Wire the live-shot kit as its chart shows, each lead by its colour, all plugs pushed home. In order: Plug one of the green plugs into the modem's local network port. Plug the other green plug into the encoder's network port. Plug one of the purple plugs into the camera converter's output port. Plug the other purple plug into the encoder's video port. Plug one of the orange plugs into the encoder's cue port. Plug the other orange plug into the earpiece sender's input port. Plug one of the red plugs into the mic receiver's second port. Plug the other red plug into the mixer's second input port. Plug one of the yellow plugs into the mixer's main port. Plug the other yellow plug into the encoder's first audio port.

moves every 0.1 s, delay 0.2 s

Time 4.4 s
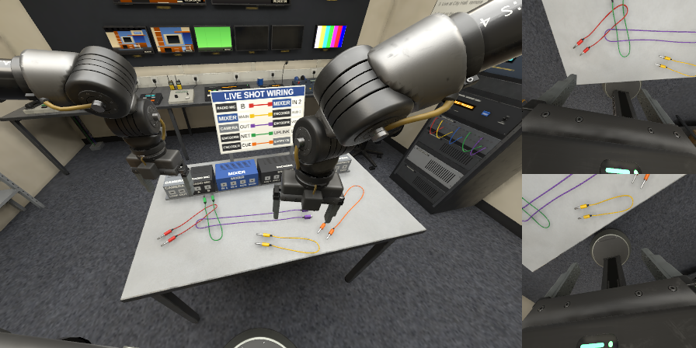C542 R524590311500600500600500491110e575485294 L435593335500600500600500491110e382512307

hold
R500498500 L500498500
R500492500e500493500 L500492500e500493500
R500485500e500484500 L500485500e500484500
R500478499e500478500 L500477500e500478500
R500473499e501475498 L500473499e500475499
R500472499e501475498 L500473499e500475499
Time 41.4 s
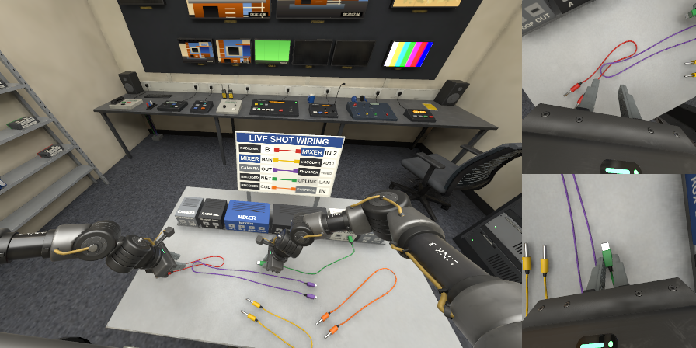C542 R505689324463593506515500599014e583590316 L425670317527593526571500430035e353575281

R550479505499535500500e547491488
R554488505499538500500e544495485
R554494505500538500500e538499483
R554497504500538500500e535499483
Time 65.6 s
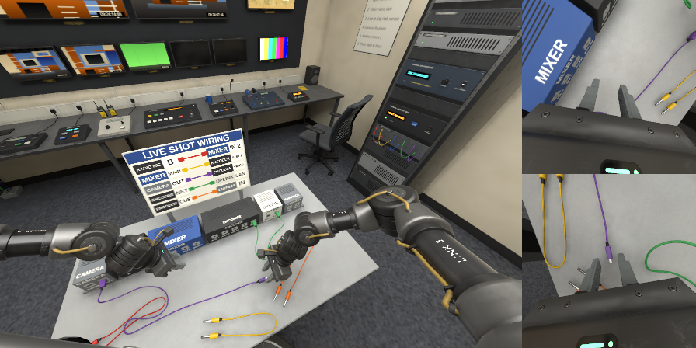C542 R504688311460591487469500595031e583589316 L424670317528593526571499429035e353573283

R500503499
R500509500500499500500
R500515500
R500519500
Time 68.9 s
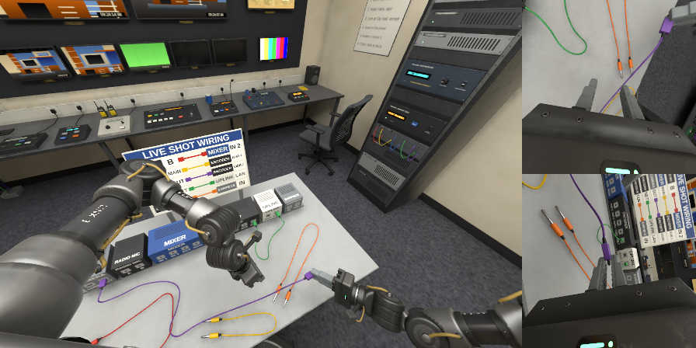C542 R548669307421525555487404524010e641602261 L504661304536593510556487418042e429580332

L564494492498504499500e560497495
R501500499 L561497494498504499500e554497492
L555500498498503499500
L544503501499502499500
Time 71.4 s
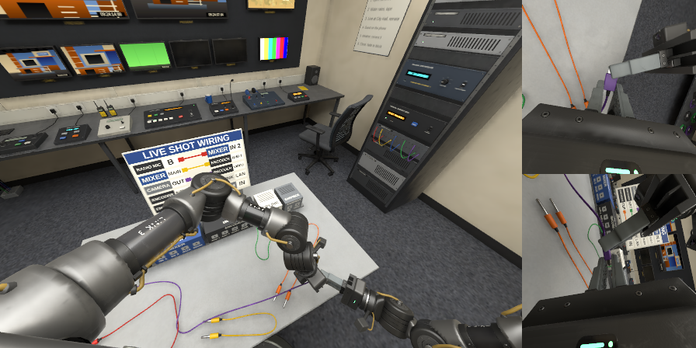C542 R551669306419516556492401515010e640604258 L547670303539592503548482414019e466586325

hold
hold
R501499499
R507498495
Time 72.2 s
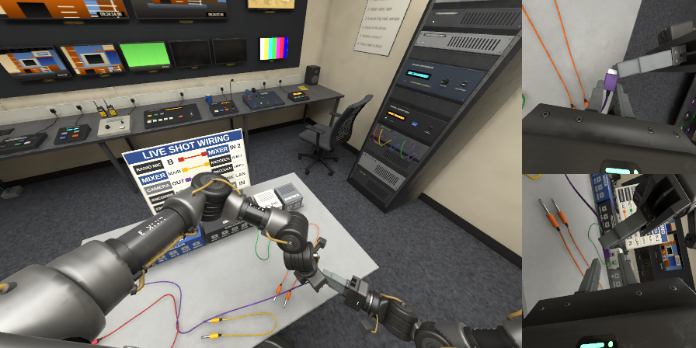C542 R558668303421519558490402518032e644600254 L547670303539592503548482414019e466586325

R533498489479525493500e516477478 L489493499503510500500
R525500497475528493500 L484494501506518500500
R519502502474529495500 L482496505507525500500
R516503504473529498500 L481499508509532499500
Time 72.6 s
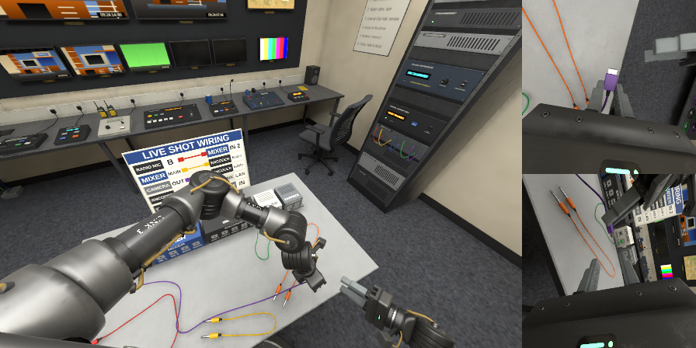C542 R570667298440539570491410542035e651591245 L544668303539592502540485409019e463584327

R515503504473529500500 L481501509510536497500e477487510
R515503504473529503500 L481503510511537495500e476487509
R513503504474528505500 L482503510510537494500
R513503505477526507500 L483502510508535494500
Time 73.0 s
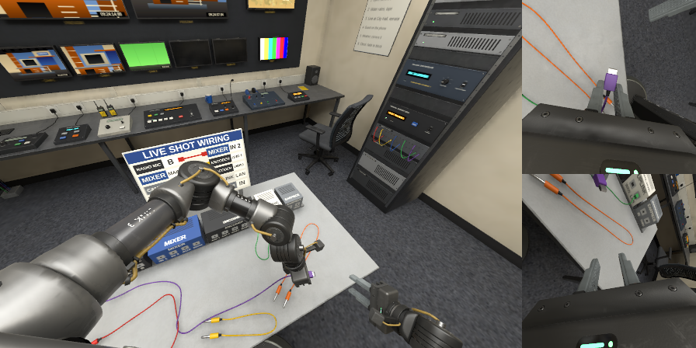C542 R577668299470567568513432573035e652588247 L537668306541591496496498400019e455578331

R512502505480523507500 L485502509506532494500
R513502504481522509500 L485502508506531495500
R514503504480523511500 L485502508505532495500
R514504503481522511500 L486502508504530497500e499487503
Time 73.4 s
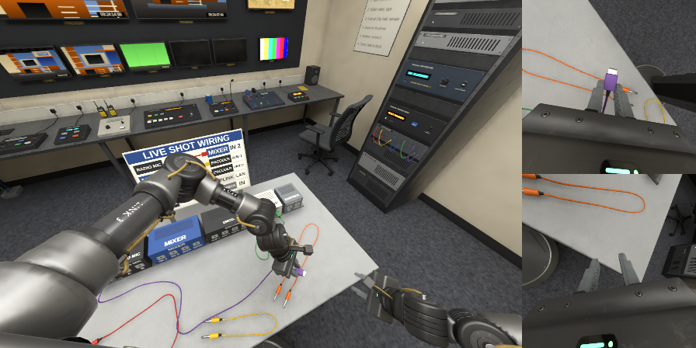C542 R582669301483583553545459579035e653579255 L530669309544589486451511414019e447575333

R509502502488514507500 L491501505502520498500e502489502
R504501499494506503500 L496500502
R501501498
hold
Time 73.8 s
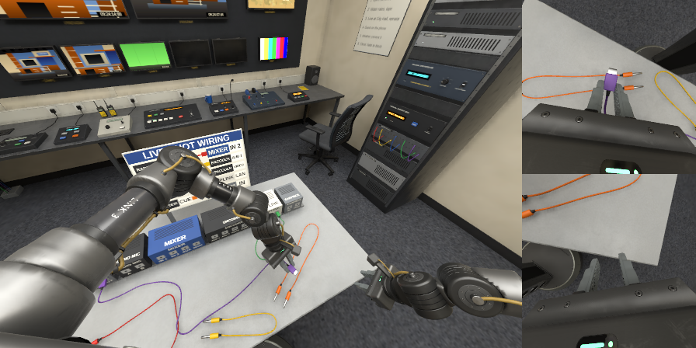C542 R586669302484591539568481571035e653572261 L525670312541588475425517436019e446572333

hold
R502501501497505503500 L495501503501509501500
R506502502492512508500 L488502507503524501500
R508502503490514510500 L484502510505534503500e519485499
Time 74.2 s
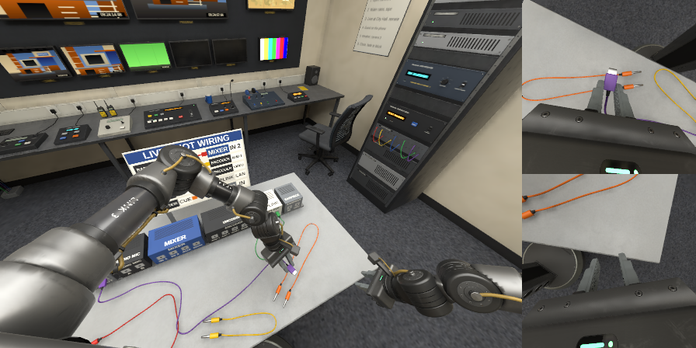C542 R586670302484591538570484570035e653572262 L525670312539588474422517439019e447571334

R507501502492512509500 L482503511506537505500e524488497
R504500501495508506500 L482503510507538506500e527492495
R502500499 L482503510509537507500e528496494
L482502510511536506500e523497494
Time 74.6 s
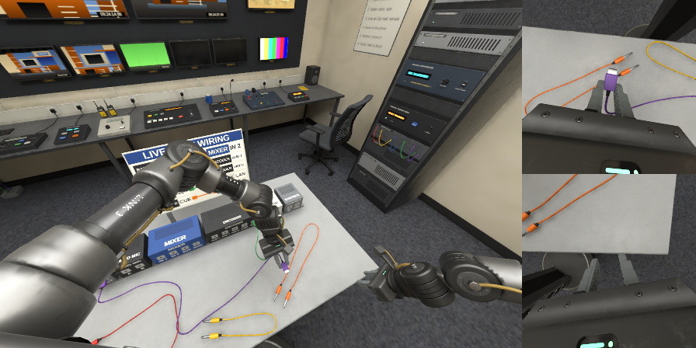C542 R589670303478593531581499559035e653569261 L519671316522591466404516479019e456567332

L481502510512537505500e519500495
L481503510512538503500e512500496
L482503509512538502500e509497497
L482503510513537500500e501497500
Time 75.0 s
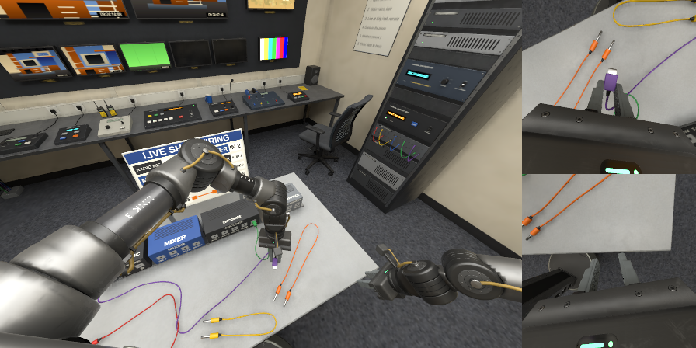C542 R589670303478593530582501557035e653569261 L510672320498597477408507538019e463566331

L482503510513537498500e495495502
L481503510511538497500e487500504
L481502511508539497500e480507505
L481503511505539498500e479506505
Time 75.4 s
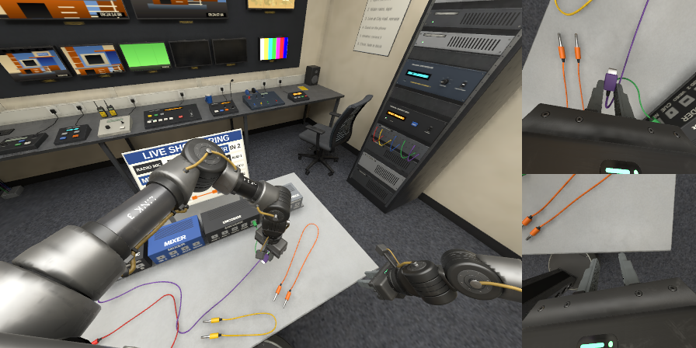C542 R589670303478593530582501557035e653569261 L504673324492600495434499575019e461565331

L481503511503539499500e478502505
L481503510501539502500e485501503
L482503509500539504500e487504502
L482503510500539507500e494502501
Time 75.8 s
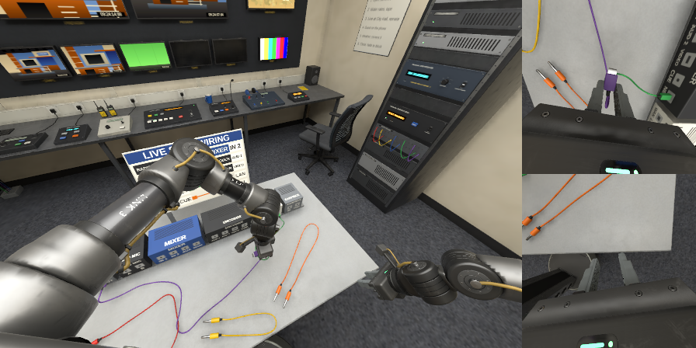C542 R589670303478593530582501557035e653569261 L496674328494600505483494598019e453566333

L481503510500538509500e501500500
L481502511501538510500e500501500
L482503511502538510500e498503500
L480506513504538510500e493508500
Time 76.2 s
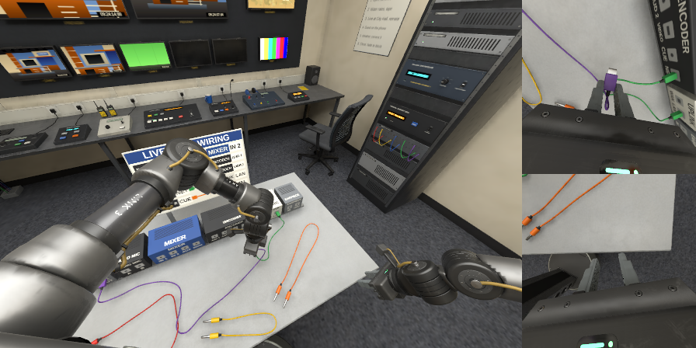C542 R589670303478593530582501557035e653569261 L489675332488599510537495593019e452567333

L478509517506538509500e486513500
L477515522506533508500e481516500
L478520526505527506500
L482521526504518503500
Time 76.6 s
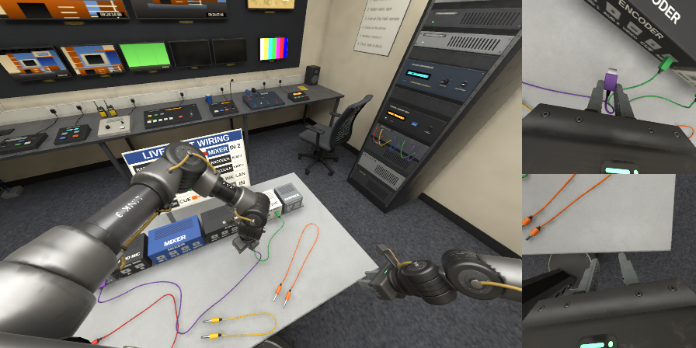C542 R589670303478593530582501557035e653569261 L479679340484595525582499557019e447572333

L488517520502509501500
L494511512
L498504505
hold
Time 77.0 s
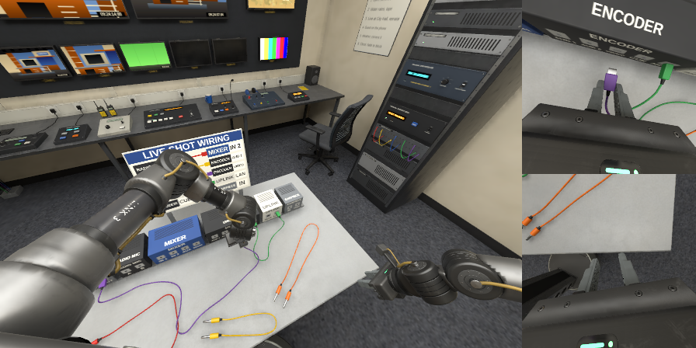C542 R589670303478593530582501557035e653569261 L474686348485594531591500542019e443576333

hold
hold
L499500503
L498501506500501500500
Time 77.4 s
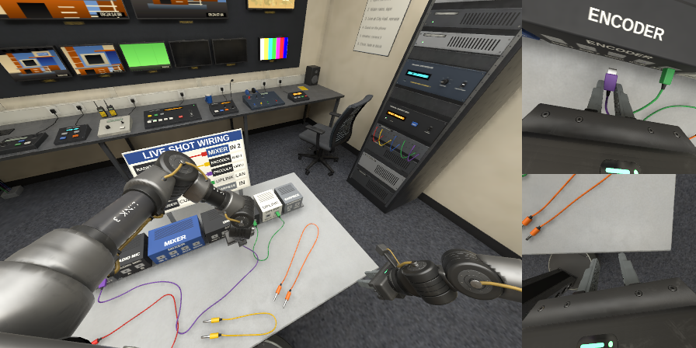C542 R589670303478593530582501557035e653569261 L474687348485594531591500542019e443576333

L497501507
L497501507501500500500
L497501507
L497501507
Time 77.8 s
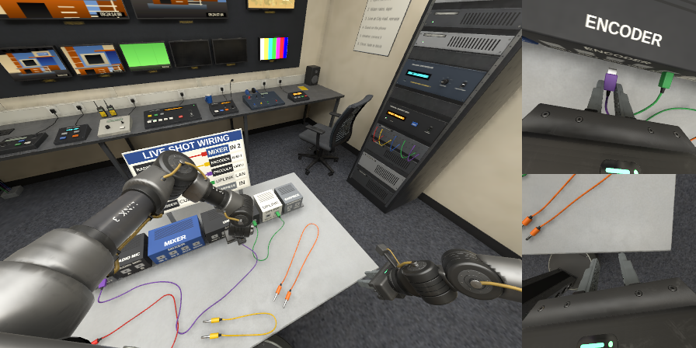C542 R589670303478593530582501557035e653569261 L473687351486594531591500542019e442576333

L497500506
L497500506
L496500507
L496500508
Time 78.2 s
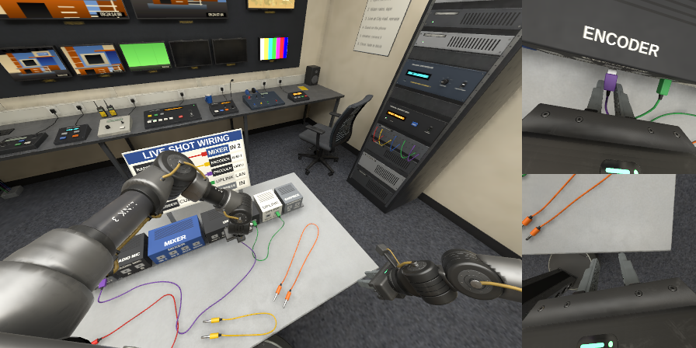C542 R589670303478593530582501557035e653569261 L472687353485594532591500542019e441576333

L495500510
L494500513
L494500513
hold
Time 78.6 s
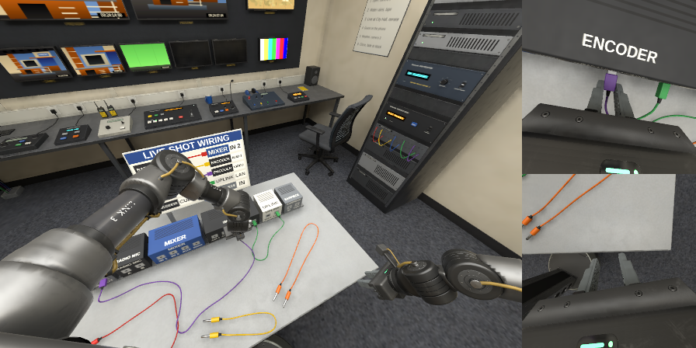C542 R589670303478593530582501557035e653569262 L471687356486594530591500542019e440575334

hold
hold
L498500505
L500500502
L501500500
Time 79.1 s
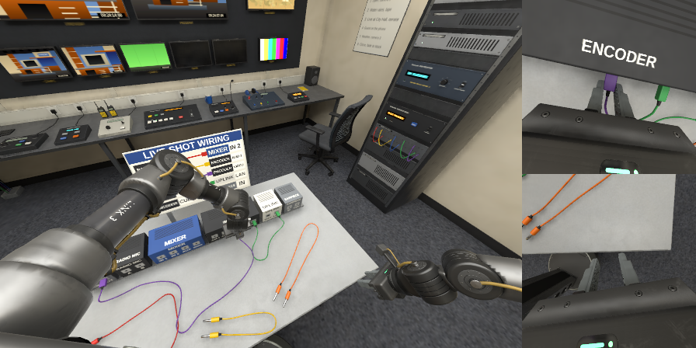C542 R589670303478593530582501557035e653569262 L470687356486594531591500542019e439575334

L501500499
hold
L502500499
hold
